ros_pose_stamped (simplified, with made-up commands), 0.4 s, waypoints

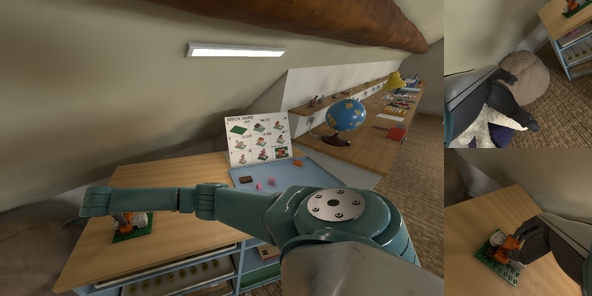R 654 -172 66, 1 -1 -100, 80 -60 1, 25, tips 16 26 124, 24 67 125, 6 66 125. L 430 419 193, 0 0 -100, -96 29 0, 96, tips 15 12 123, 21 -106 124, 4 -106 125. Base. Head -55 30. Camera 160 -74 567, 49 -71 -51, -82 -57 0
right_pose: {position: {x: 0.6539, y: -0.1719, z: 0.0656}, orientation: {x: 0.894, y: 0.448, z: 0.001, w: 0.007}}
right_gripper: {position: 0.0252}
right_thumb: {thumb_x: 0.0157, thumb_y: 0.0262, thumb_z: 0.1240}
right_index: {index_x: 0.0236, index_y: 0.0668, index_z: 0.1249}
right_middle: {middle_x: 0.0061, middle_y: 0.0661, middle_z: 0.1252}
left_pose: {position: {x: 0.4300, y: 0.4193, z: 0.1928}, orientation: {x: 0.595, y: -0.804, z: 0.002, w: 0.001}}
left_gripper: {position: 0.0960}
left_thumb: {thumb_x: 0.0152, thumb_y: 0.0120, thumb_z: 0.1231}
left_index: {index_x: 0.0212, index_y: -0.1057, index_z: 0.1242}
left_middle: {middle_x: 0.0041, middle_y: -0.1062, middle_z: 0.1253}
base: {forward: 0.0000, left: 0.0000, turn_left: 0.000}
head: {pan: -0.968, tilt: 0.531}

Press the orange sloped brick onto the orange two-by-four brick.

right_pose: {position: {x: 0.6538, y: -0.1719, z: 0.0651}, orientation: {x: 0.894, y: 0.448, z: -0.002, w: 0.007}}
right_gripper: {position: 0.0130}
right_thumb: {thumb_x: 0.0157, thumb_y: 0.0252, thumb_z: 0.1240}
right_index: {index_x: 0.0236, index_y: 0.0669, index_z: 0.1250}
right_middle: {middle_x: 0.0062, middle_y: 0.0662, middle_z: 0.1254}
left_pose: {position: {x: 0.4308, y: 0.4192, z: 0.1930}, orientation: {x: 0.595, y: -0.804, z: 0.001, w: 0.001}}
base: {forward: 0.0000, left: -0.0001, turn_left: 0.000}
